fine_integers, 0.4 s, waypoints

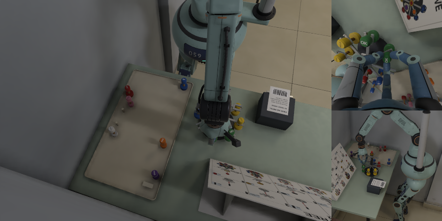R 437 146 878, -13 8 -99, 48 -87 -14, 18, tips 0 -17 146, 15 8 146, -15 9 146. Base. Camera 770 129 1677, -41 -20 -89, -32 95 -7
43667,14601,87763,-29270,-7620,1667,1822,0,-1650,14625,1484,830,14624,-1533,909,14585,0,0,0

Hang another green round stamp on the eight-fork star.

43656,14713,87368,-29265,-7617,1689,2032,0,-1852,14617,1691,942,14621,-1737,1018,14584,-4,0,4
